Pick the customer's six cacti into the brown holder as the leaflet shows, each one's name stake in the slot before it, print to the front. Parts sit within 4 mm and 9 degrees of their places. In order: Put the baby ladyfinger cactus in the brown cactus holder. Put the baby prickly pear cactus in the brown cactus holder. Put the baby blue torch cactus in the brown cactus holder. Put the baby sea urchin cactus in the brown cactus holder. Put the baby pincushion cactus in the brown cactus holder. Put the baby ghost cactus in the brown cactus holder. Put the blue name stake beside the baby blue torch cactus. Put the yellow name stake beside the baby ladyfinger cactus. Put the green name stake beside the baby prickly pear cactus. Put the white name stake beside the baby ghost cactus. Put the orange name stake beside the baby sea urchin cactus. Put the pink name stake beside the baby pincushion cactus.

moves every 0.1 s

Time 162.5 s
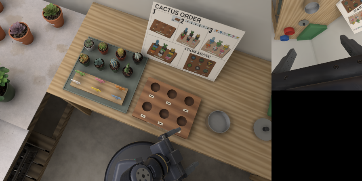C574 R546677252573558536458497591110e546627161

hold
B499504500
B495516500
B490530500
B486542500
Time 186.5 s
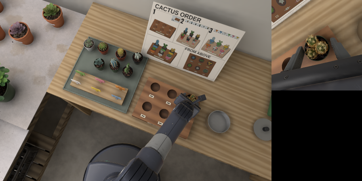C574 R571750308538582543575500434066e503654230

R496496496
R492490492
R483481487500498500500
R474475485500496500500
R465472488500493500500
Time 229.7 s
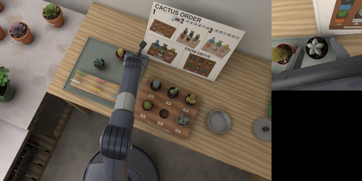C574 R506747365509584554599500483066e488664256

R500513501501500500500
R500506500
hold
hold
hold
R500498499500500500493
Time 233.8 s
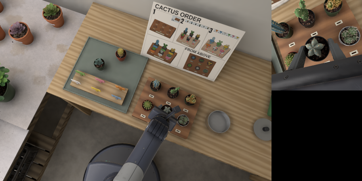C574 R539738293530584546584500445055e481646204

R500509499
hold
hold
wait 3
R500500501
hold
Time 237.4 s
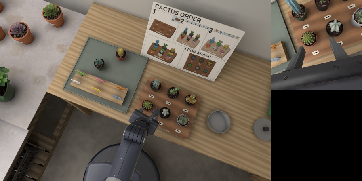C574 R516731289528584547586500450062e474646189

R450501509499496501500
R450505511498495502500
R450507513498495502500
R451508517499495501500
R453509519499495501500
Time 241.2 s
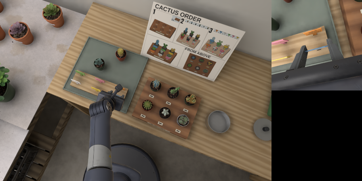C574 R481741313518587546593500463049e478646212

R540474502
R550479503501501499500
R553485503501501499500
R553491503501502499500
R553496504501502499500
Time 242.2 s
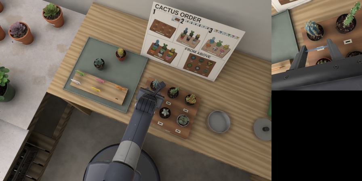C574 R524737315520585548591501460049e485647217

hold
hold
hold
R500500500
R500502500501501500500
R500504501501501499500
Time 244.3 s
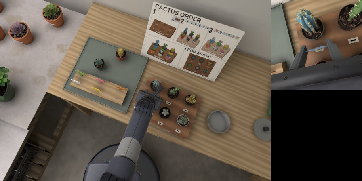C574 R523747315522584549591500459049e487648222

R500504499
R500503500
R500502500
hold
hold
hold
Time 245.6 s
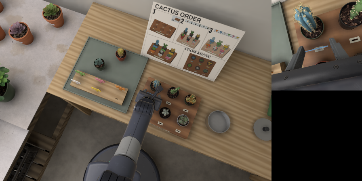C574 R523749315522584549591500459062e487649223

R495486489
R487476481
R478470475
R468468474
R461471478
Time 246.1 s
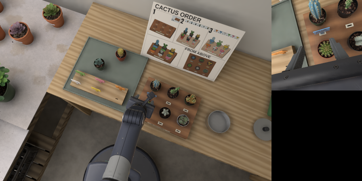C574 R511734304522584550591500459062e480646205

R454477486499499501500
R448484492
R445491498498499501500
R444497502
R444502506499498501500
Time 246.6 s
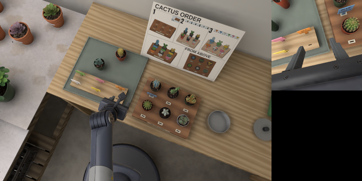C574 R483728303521585548592500460062e479646196

R444504510499498501500
R446506513
R447509516499499502500
R452512521499498502500
R461515525
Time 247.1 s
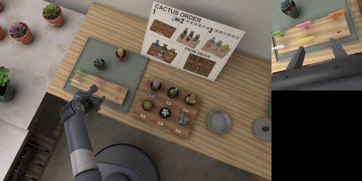C574 R456733312519586547593500462062e475646211

R478514523
R493511517
R500506509
hold
R501499500500500500500
R501499499
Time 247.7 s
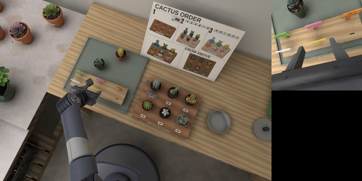C574 R452737318519586547593500462062e471648221

hold
hold
hold
R502502502
R503505505
R505511508
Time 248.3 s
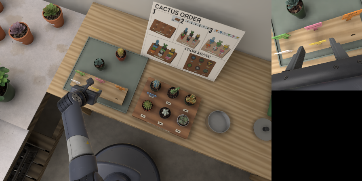C574 R453739320519586547593500462062e470648222

R506516510
R505519509
R503520506
R502516503
R502510501
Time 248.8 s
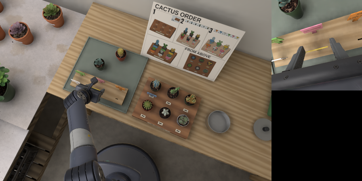C574 R455748323519586547593500462062e469650229

hold
hold
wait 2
R500500499499500500493
hold
hold
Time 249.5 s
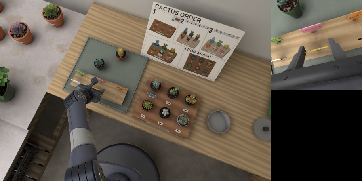C574 R455749323519587546593500462055e468651230

R501499500501500500493
hold
R501499499500500500493
hold
hold
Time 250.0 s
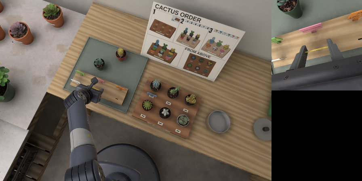C574 R455749323519586547593500462049e468651230

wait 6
R501492499
R502484499
R504475498
R509469498
R523469494
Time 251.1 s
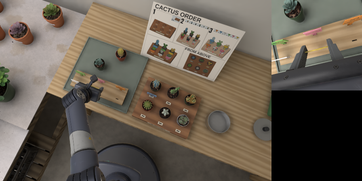C574 R456741323519586547593500462049e471649224

R539472491
R549478489501501500500
R552484488
R553488488
R554491488
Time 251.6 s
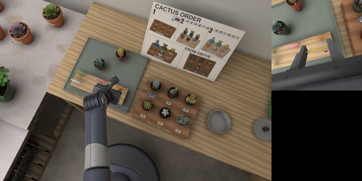C574 R481728317519586547593501462049e478646211

R553493488
R553494487501501499500
R554494488
R555495487
R554496488500501499500
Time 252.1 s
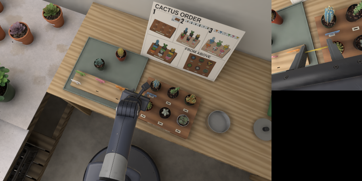C574 R510725310519586548592501462049e480646204

R553497488
R553499488500501499500
R554500488
R554502488
R553504488500501499500
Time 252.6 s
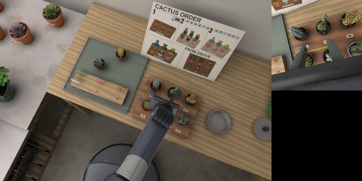C574 R539725303519585548592501461049e483646208

R553507488
R551512488
R544521490501501500500
R536528492
R520526495
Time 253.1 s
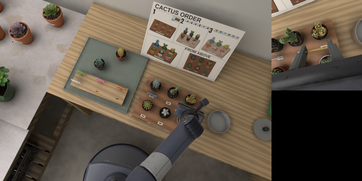C574 R564734297520585549592502460049e495648216

R507519498
R500509499
hold
R499500500
hold
hold
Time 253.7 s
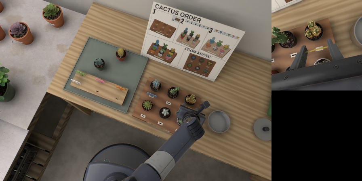C574 R566739296520585549591501460049e498649218

hold
hold
R499500500
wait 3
R500500500500500499500
R499501501
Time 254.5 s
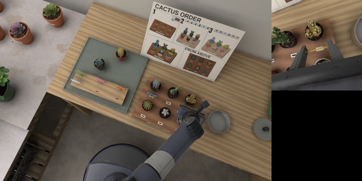C574 R565739297521585549591501460049e498649218

R499503501500500499500
R500505500501500498500
R500505500
R500504500
R500505500
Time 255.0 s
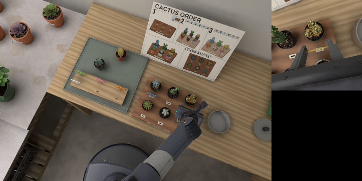C574 R565742297522584550592499460049e498649219

R500505500
R500505500
R500505499
R500505499
R500505499
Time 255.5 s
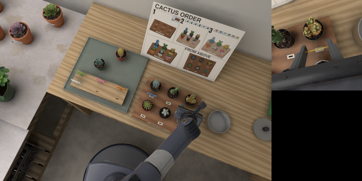C574 R565745297522584550592499460049e499650220

R500505500
R500505500
R500505500
R500505500
R500504499
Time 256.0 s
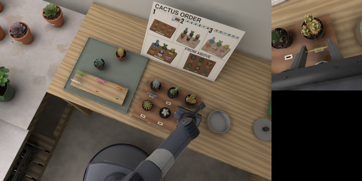C574 R565748297522584550592499460049e501650221

R499503499
hold
hold
R500500500
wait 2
R500499499500500500513
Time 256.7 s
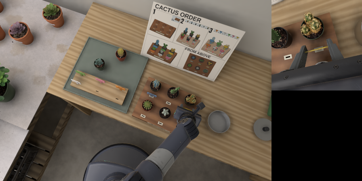C574 R565749297522584550592499460050e501650221

hold
hold
R500500500
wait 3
R498493496
R495485492
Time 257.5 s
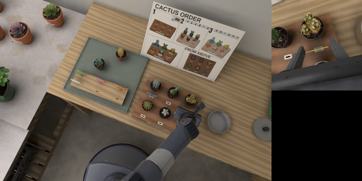C574 R565748297522584549592499460062e500650220

R489472486
R481463483
R471460484
R463464489
R456470495499500501500
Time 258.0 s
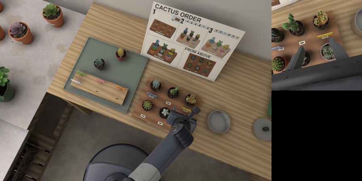C574 R555731290523584550591499459062e484646206

R451476500
R448483505
R447489509500499501500
R446495513
R446499515
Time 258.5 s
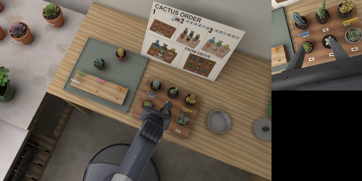C574 R528721292522584549591499460062e474646193

R446502517
R447504518500499501500
R447506520499499502500
R447508521
R448509521
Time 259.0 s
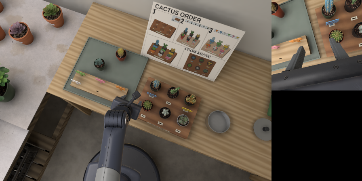C574 R497723303522585548592499460062e478646195

R447509520500499501500
R448509521
R449509521500499501500
R449509521499499502500
R448509522
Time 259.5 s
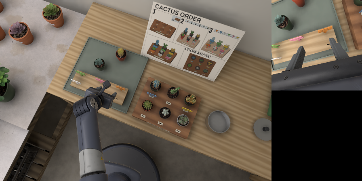C574 R472727313521585548592499460062e476646211

R450510522500499501500
R450510523
R452510524500499501500
R454510526
R458510528
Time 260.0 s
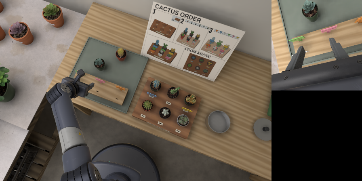C574 R442733328520586547592500461062e465651230

R464510530500499501500
R479508525
R493505518
R500501509
R501500502
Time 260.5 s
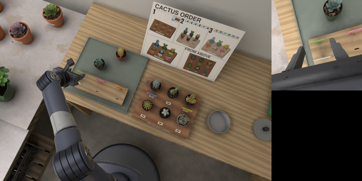C574 R432737340519586547592500462062e458658242

R501499499500500500500
hold
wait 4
R502499499
hold
hold
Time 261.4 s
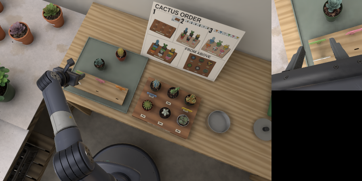C574 R432737340519586547592500462062e458658242

hold
R503503502
R504508506500499500500
R505517509
R505524510
R504522507
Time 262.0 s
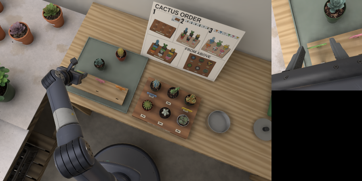C574 R434745344519586547593500463062e457660246

R502514503
R501506500
hold
hold
hold
R501499499500500500493
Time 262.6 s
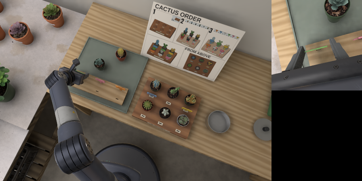C574 R434749345519586547593500463062e457662248

hold
R501499499500500500493
R501499499500500500493
R501499499500500500493
R501500499
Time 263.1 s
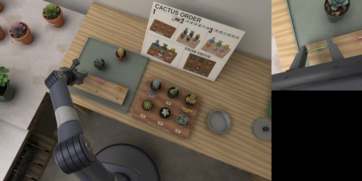C574 R434749345519586547593500463049e457662248

hold
R501500499500500500493
R501500499500500500504
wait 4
R501492499
R501483499
R503473499
R507467497
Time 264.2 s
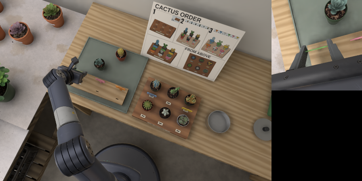C574 R434744345519586547593500463049e458660246

R520463493
R534466488
R545473484501501500500
R550480483
R552487483
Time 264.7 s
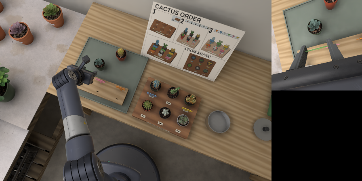C574 R453727338519586548593500462049e468652233

R552491483
R553493482500501500500
R553494482
R554496482
R554498482501501499500
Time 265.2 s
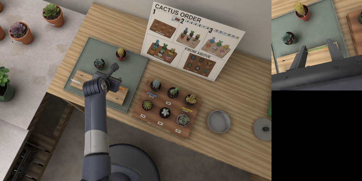C574 R481723328519586548592501462049e477647220

R553499482
R554500481
R553500482500501500500
R554501482
R553503482
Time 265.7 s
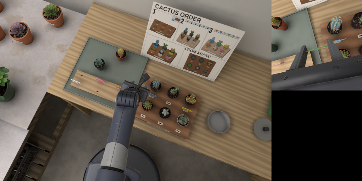C574 R507723319519585549592502461049e481646211

R553504482500501499500
R552506482
R552509483
R548515484501501499500
R541520486
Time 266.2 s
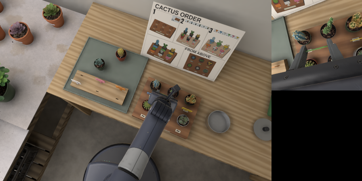C574 R538728308520585549592502460049e486646212

R526520491
R511517497
R502509499
hold
hold
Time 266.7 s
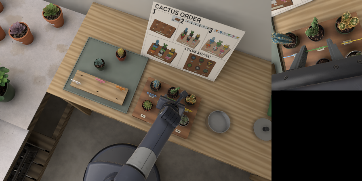C574 R544735306520585549591501460049e489647215

hold
R500500500
hold
R499500500
R499500501
hold
R500500500
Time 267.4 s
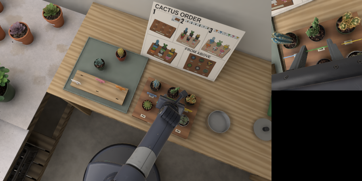C574 R544736306520585549591501460049e489647216

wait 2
R500501499
R500502499
R501503499500501499500
R501504499
R500505499
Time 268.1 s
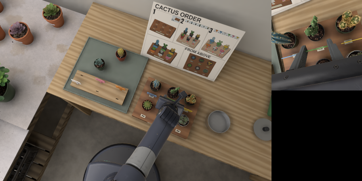C574 R544737306522585549591501459049e489647216

R500505500
R500505500
R500505500
R500505499
R500505499
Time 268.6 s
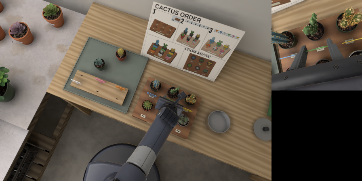C574 R544740306522585549591501459049e490648217

R500505499
R500505500
R500505500
R500505500
R500505500
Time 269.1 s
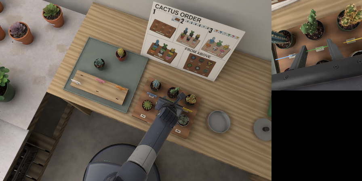C574 R544743306521585549591501459049e491648218

R500505499
R500505499
R500505499
R500505500
R500505500
